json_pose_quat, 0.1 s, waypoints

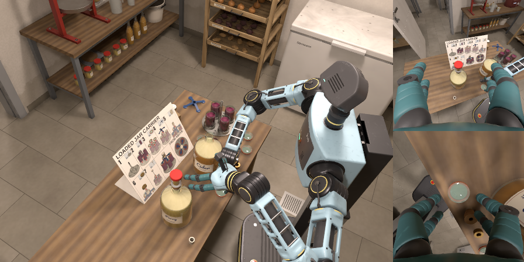R 389 -13 838, 0 0 -100, 72 -70 0, 62, tips 18 -39 131, 19 39 131, -19 39 131, -19 -39 130. L 471 242 1306, 63 -53 -57, -64 -77 0, 112, tips 19 66 131, 19 -66 131, -19 -66 131, -19 66 131. Base. Camera 445 841 2198, 7 -65 -76, -99 -15 4
{"right": {"position": [0.389, -0.013, 0.838], "rotation": [0.001, -0.921, -0.388, 0.001], "gripper": 0.062, "thumb": [0.018, -0.039, 0.131], "index": [0.019, 0.039, 0.131], "middle": [-0.019, 0.039, 0.131], "ring": [-0.019, -0.039, 0.130]}, "left": {"position": [0.471, 0.242, 1.306], "rotation": [0.158, 0.832, -0.304, 0.435], "gripper": 0.112, "thumb": [0.019, 0.066, 0.131], "index": [0.019, -0.066, 0.131], "middle": [-0.019, -0.066, 0.131], "ring": [-0.019, 0.066, 0.131]}, "base": [0.000, 0.000, 0.000]}

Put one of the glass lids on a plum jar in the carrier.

{"right": {"position": [0.389, -0.013, 0.828], "ring": [-0.019, -0.039, 0.131]}, "left": {"position": [0.471, 0.241, 1.306], "rotation": [0.157, 0.833, -0.305, 0.435]}}
